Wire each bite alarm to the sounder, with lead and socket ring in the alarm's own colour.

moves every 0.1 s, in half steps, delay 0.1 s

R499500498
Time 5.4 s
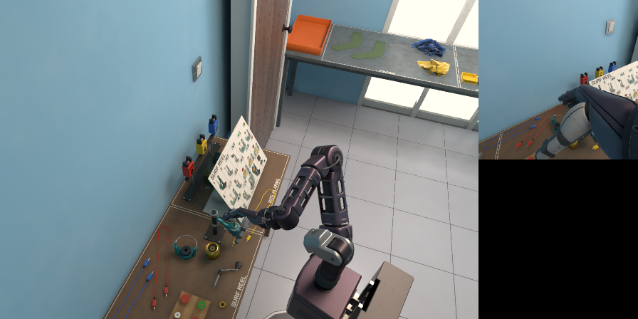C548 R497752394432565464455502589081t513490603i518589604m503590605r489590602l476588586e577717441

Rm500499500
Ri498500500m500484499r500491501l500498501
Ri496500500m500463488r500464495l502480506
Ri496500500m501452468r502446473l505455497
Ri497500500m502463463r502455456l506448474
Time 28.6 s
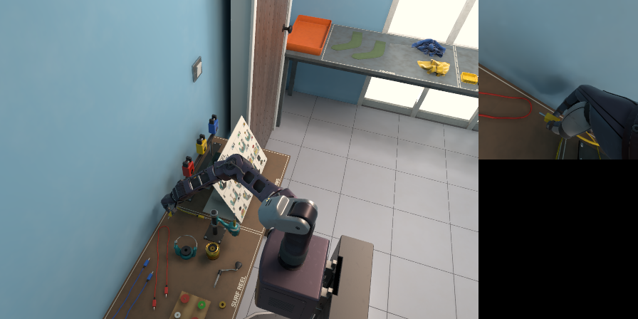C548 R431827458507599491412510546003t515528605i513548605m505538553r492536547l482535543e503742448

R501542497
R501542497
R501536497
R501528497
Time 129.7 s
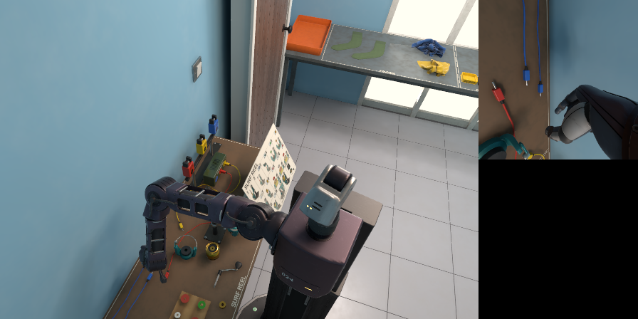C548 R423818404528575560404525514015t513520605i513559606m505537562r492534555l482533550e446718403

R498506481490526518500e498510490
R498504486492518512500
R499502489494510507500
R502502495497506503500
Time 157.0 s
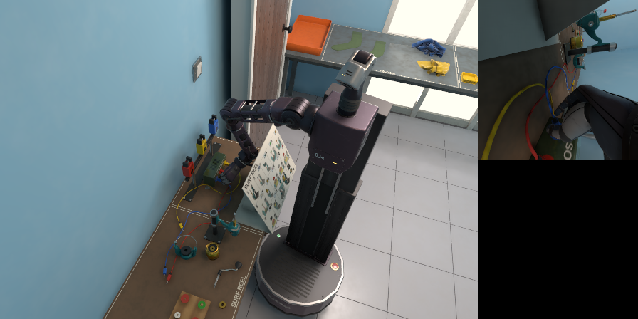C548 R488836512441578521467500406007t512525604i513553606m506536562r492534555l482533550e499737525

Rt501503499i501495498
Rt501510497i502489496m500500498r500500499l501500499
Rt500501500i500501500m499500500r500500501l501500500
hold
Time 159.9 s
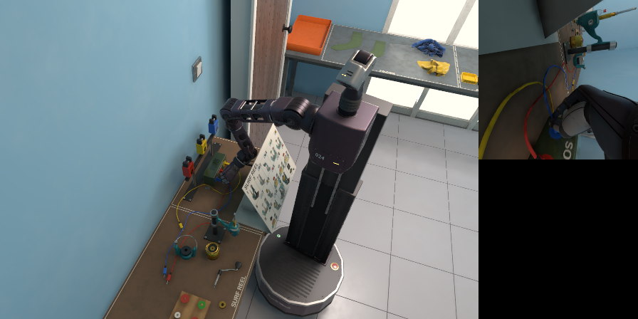C548 R487836512441578521467500406000t514533603i514546605m505538553r491536547l482535543e498737525

Rt501515494i503484493m500500499
Rt501512495i502486494
Rt501510497i502488496l500500499
hold
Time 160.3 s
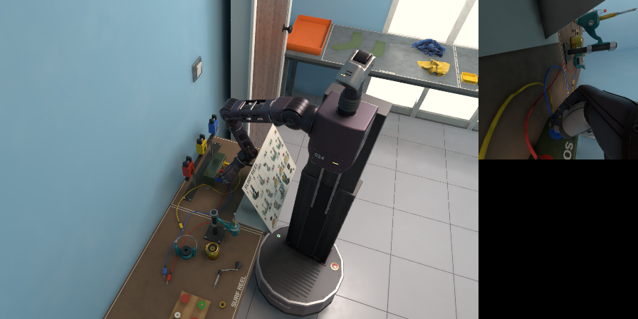C548 R487836512441578521467500406000t513532603i514546605m505538552r491536547l482535543e499737525

Rt501511496i502488495
Rt501505498i501494497m500500502r500500501l501499502
Rt501495500i500505500m500499506r500498506l501499503
Rt500489500i499511500m500498507r500498505l501498506
Rt500488501i499512501m500499507l500499504
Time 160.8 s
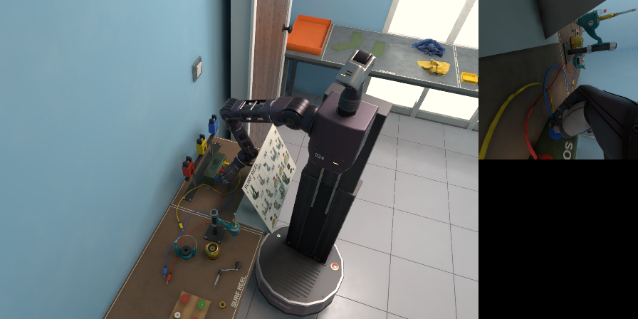C548 R487836512441578521467500406000t513530604i514548605m505537556r491535550l482534545e499737525

R501500497r500500502
Rt500496500i500503500m500501503r500500502l500500501
Rt500499500l500500501
Rr500500502l500500501
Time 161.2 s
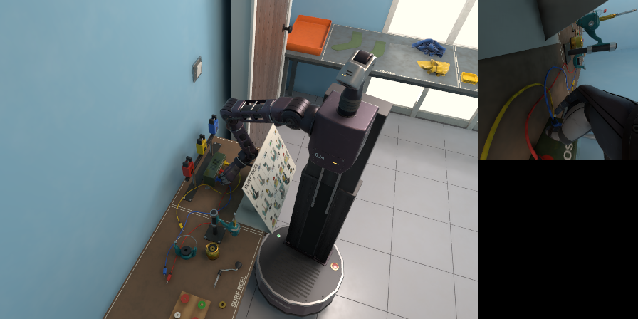C548 R487836512441578521467500406015t513520604i513558605m505537562r491534554l482533549e499737525

Rm500500501l500500501
R501496497
R501486497r500500501
R501476497l501500501
R500464500
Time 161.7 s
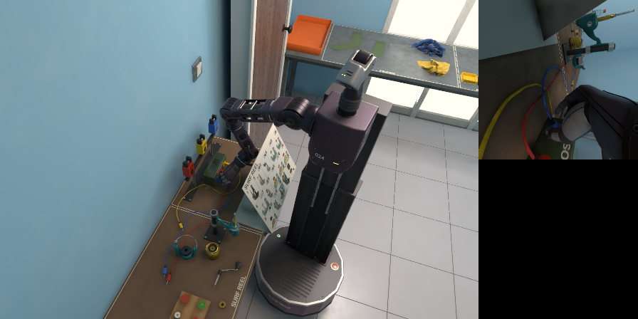C548 R487833512441578521467500406015t513520604i513558605m505537562r491534555l482533549e498735525

R502458499
R501458497
R499466498
R499480498
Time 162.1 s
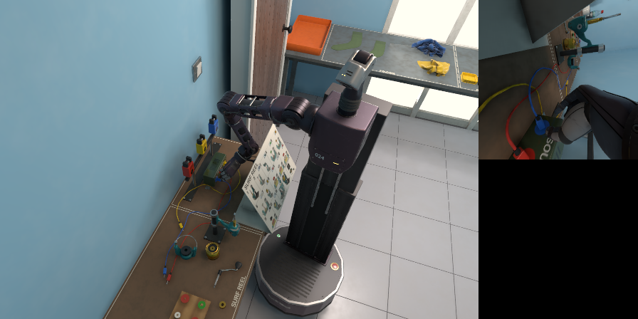C548 R487825512441578521466501406015t513520604i513558605m505537562r491534556l482533550e495728526

hold
hold
R500500496499500498500t500501500
R495500489496504495500t500504499i500497499
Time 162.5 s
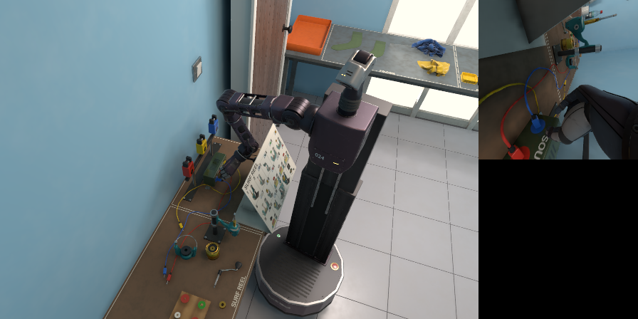C548 R487825512442578521467500406015t513520604i513558605m505537562r491534556l482533550e495727526

R488500479491508491500t501512497i501489497m500500498r500500498l500500499
R483500468490510487500t500505499i500495499m500500499r500500499l500499500
R480500461488514483500t501512497i501489497m500500498r500500498l500500498
R474498453485520482500t500499501i500502501m500500501r500500501l500500501
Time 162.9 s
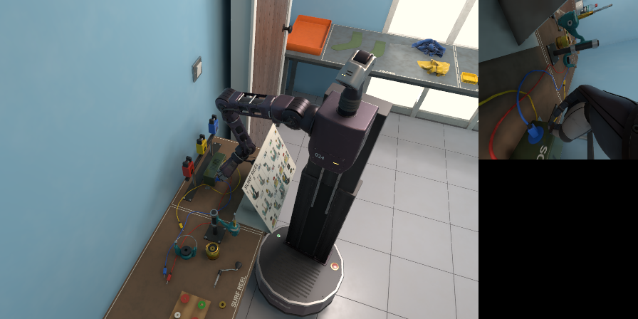C548 R484825506450585519459497409003t513528603i514550603m505537561r491534554l482533549e494724526

R472496449484524483500t499494502i499506502
R473494446484526483500
R471490447484528485500
R471488447484528485500
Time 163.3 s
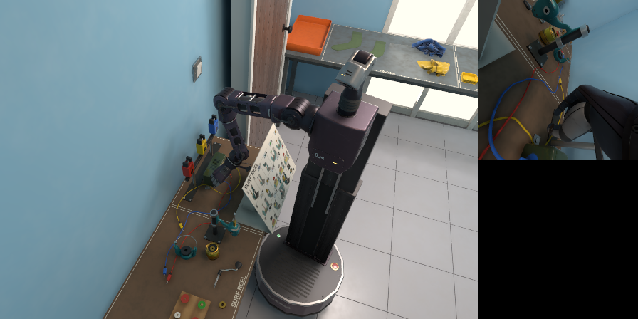C548 R479824495464592517442493419011t512523604i513556605m505537562r491534555l482533550e492722524

R473486446484528485500
R473484451485528487500
R474482453485528487500
R475482454485528487500
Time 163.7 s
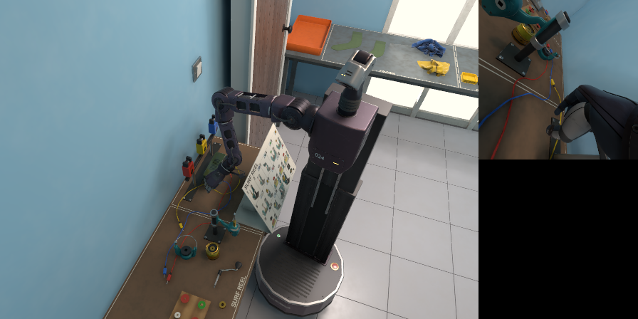C548 R473821485477597513426491433011t512522605i513556605m505537562r491534555l482533550e491720523

R473480455483526486500
R475480461483522486500
R479480468485520487500
R481482473488516488500
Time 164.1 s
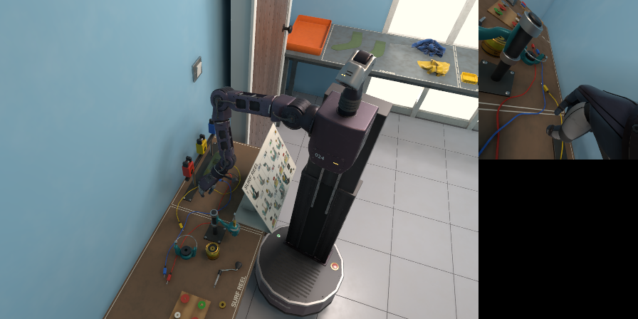C548 R468818477489599504415493447011t512522605i513556605m505537562r491534555l482533550e490718522

R483482477488514488500
R487486482491510489500
R491488484491508491500
R495492489
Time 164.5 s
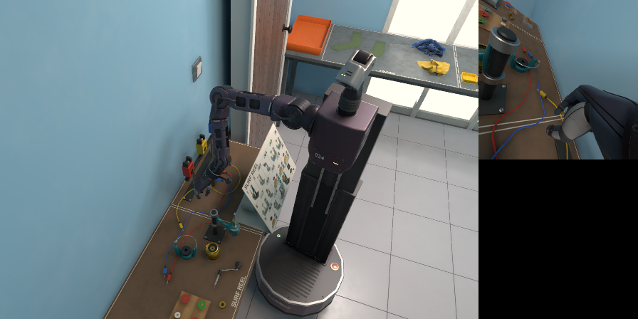C548 R465815473497600497411496455011t512522605i513556605m505537562r491534555l482533550e489716522

hold
hold
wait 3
R503502501
hold
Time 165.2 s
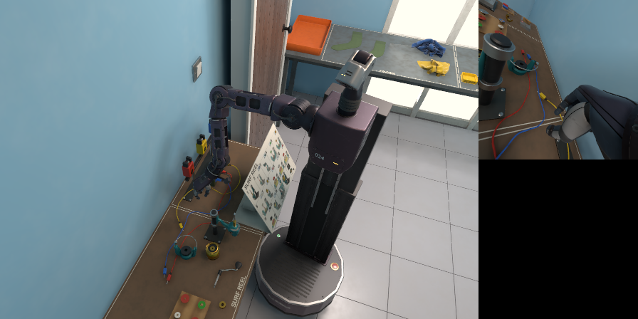C548 R465814472497600497411496456011t512522605i513556605m505537562r491534555l482533550e489716522

hold
hold
B503501500
B513503500
B526505500
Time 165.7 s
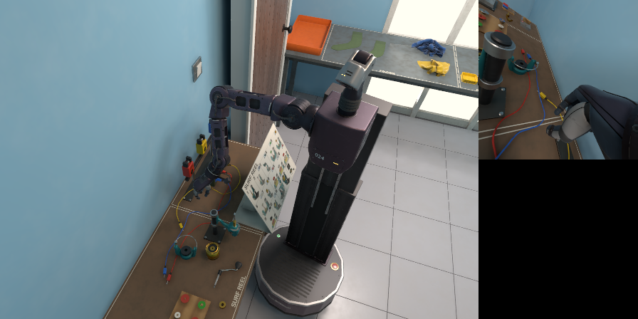C548 R465814472497600496411496456011t512522605i513556605m505537562r491534555l482533550e489716520

B539508499
B549510499
B556512499
B561513500
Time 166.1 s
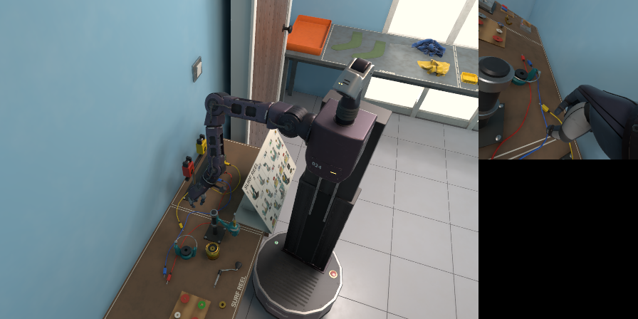C548 R458815455497600497410496456012t512522605i513556605m505537562r491534555l482533550e481716501

B560513499
B558512499
B553511499
B543509500
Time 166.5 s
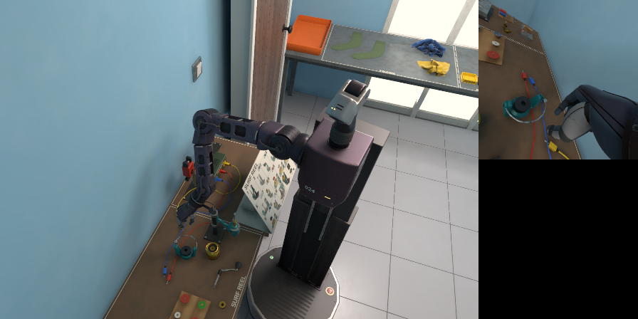C548 R448815428497600497410496456012t512522605i513556605m505537562r491534555l482533550e473716478

B532507500
B518504500
hold
hold
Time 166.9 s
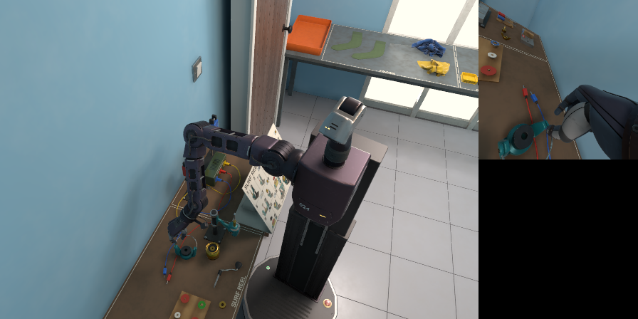C548 R444815419498600497410497456012t512522605i513556605m505537562r491534555l482533550e469715469

hold
hold
hold
hold
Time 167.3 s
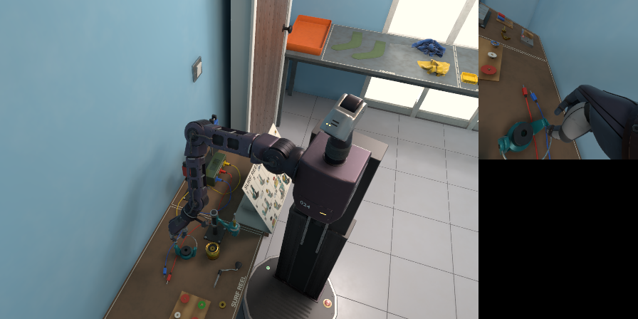C548 R445815421497600497410496456012t512522605i513556605m505537562r491534555l482533550e469716469

hold
hold
R495506489497506499500
R485512476494512496500
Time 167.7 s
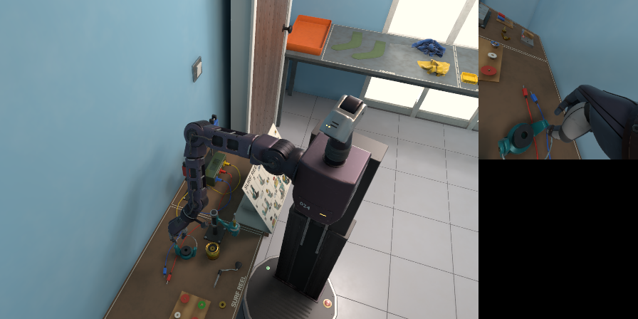C548 R445815420497600497410496456012t512522605i513556605m505537562r491534555l482533550e469717469

R477518464491518495500
R473522460490522493500
R468528460488524492500
R466530465487526491500
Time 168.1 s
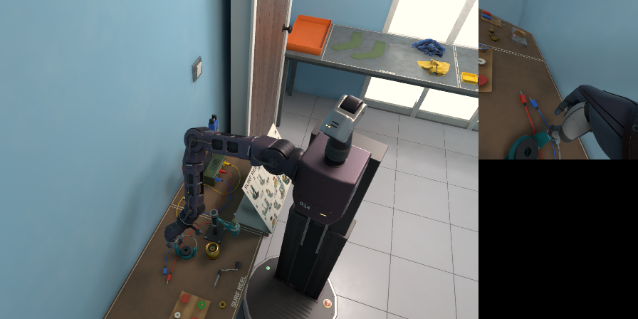C548 R440819413501600490405498469012t512522605i513556605m505537562r491534555l482533550e469724465

R468532473487524491500
R471530480487522491500
R476526487490520492500
R482522489492518493500
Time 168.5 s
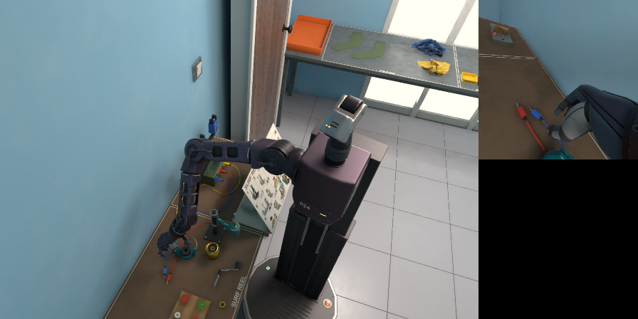C548 R433826407506598480401503486012t512522605i513556605m505537562r491534555l482533550e469732460

R485518491493514494500
R489514494494510496500
R494506496497506497500
R498502496
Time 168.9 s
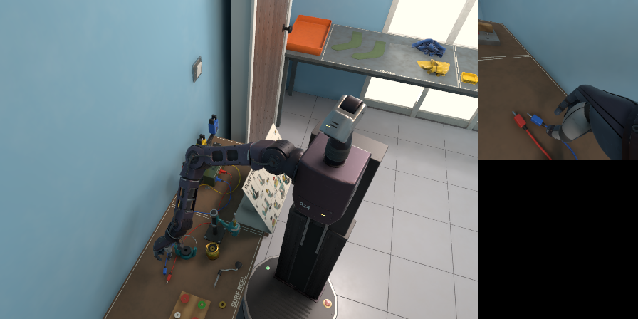C548 R430830406508596475400507495012t512522605i513556605m505537562r491534555l482533550e470735458

hold
hold
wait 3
R503498501
hold
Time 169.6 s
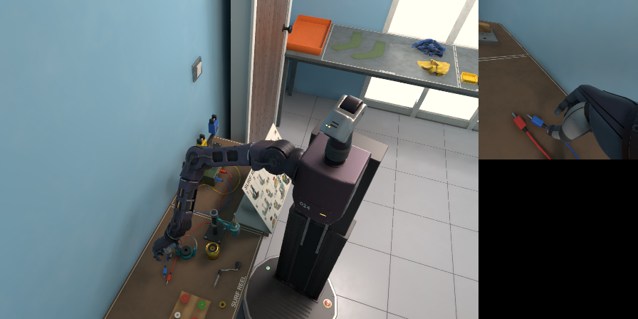C548 R430830405508596475400507495012t512522605i513556605m505537562r491534555l482533550e470735457

hold
hold
R501510493
R502524486
R504534480501502502500
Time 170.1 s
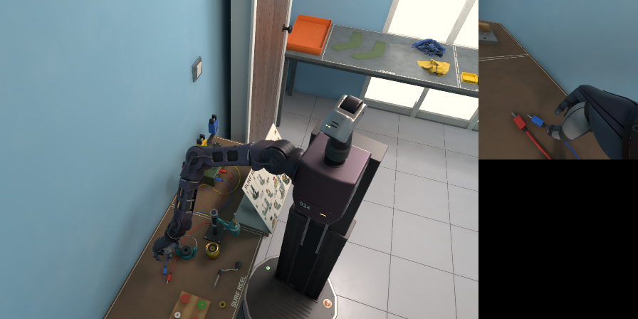C548 R430831405508596475400507495012t512522605i513556605m505537562r491534555l482533550e470738456

R504536480
R504536485
R504530489502500499500
R504524494
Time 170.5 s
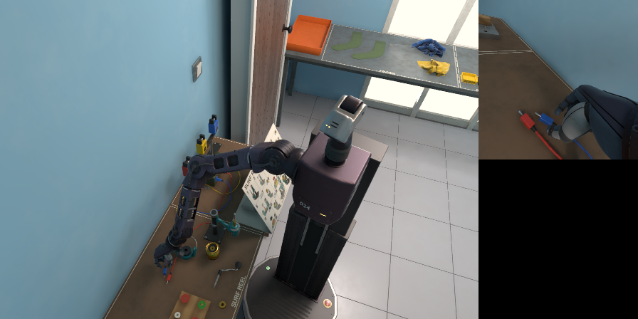C548 R430839401508597475400507496012t512522605i513556605m505537562r491534555l482533550e472744451

R502518495
hold
R502502499
hold
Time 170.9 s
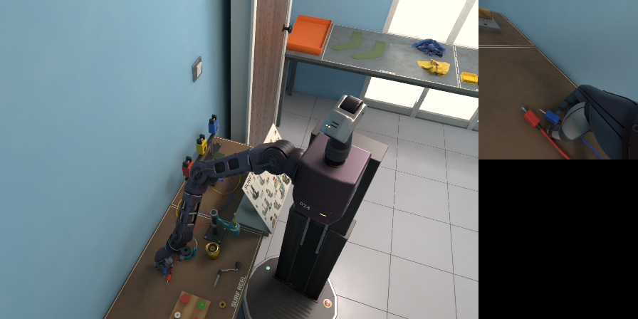C548 R430842401508597476400507496011t512522605i513556605m505537562r491534555l482533550e473747449

hold
Rt500506500i500495500
hold
Ri500495500
Rt501505500i501494500
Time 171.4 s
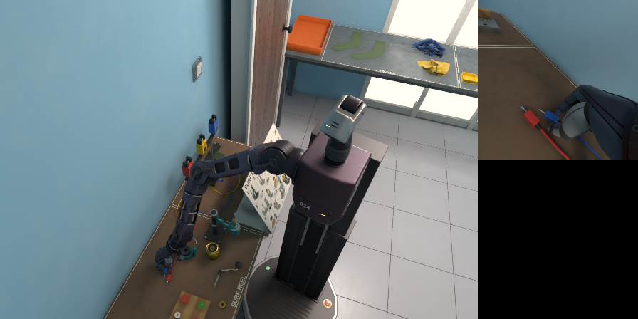C548 R430842401508597476400507496004t512528605i513552606m505537562r491534555l482533550e473747449

Rt501505500i501494500
Rt500502500i500496500
Rt501508497i501492497m500500499r500500499l501500499
Rt501515494i502485493m500500497r500500497l501500498
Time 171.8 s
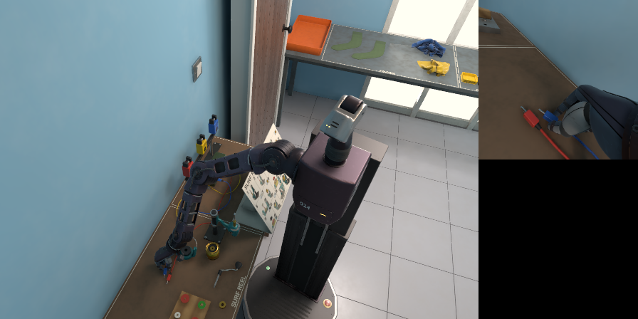C548 R430842401508597476400507496002t513529605i513550606m505537562r491534555l482533550e473746449

Rt502520492i504481491
Rt501513495i502487495m500500497l501500498
Rt501508497i501492497m500500497r500500498l500500498
Rr500500498
